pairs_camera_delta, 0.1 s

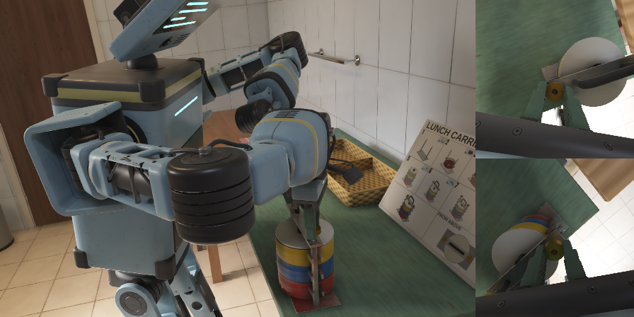R 150 143 774, 11 93 36, -37 37 -85, 25. L 129 88 919, 43 88 22, -37 39 -84, 25. Base. Camera 1482, -11 -93 -36

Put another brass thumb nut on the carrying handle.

R: position x=+0 y=+2 z=+1 grip=-25 | L: position x=+0 y=+1 z=+0 grip=-24 | base forward=+0 left=+0 turn_left=+0.0
